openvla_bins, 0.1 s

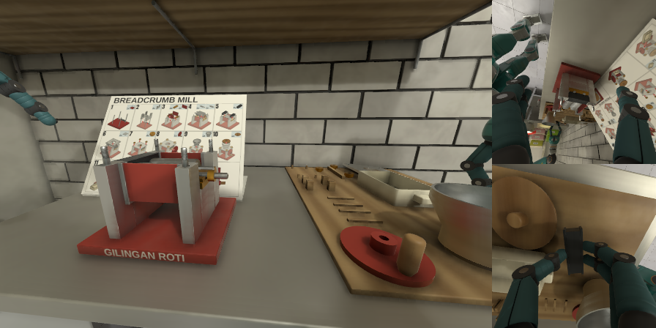R 437 53 276, 0 97 23, 13 23 -97, 21, tips 0 -18 145, 12 19 147, -12 19 146. L -330 -64 213, 41 86 31, -22 -24 95, 126, tips 0 75 146, 12 -74 146, -12 -74 147. Base. Head -20 14. Camera 184, 0 -97 -24

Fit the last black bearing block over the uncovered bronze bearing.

112 119 132 128 118 125 12 128 128 128 128 128 128 128 128 128 128 128 128 128 128 128 255 128 128 128 128 128 128 128 128 128 128 128 128 128 128
